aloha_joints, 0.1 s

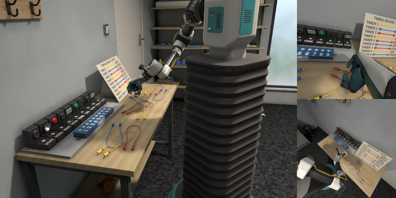R joints -50 49 112 -19 -49 134, 252 -466 834, 38 12 -92, 30 -95 0, 11, tips 17 28 106, 17 66 108, 6 43 74, -10 40 66, -22 39 60. Torso joints 426. Base. Camera 946 745 1307, -52 -78 -34, -83 56 -3
[-0.871, 0.847, 1.955, -0.333, -0.862, 2.347, 0.11, 0.017, 0.028, 0.106, 0.017, 0.066, 0.108, 0.006, 0.043, 0.074, -0.010, 0.040, 0.066, -0.022, 0.039, 0.060, 0.426, 0.000, 0.000, 0.000]

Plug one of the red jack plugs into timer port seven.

[-0.875, 0.849, 1.955, -0.338, -0.861, 2.355, 0.12, 0.017, 0.028, 0.106, 0.017, 0.066, 0.108, 0.006, 0.043, 0.074, -0.010, 0.040, 0.066, -0.021, 0.039, 0.060, 0.426, 0.006, -0.002, 0.024]
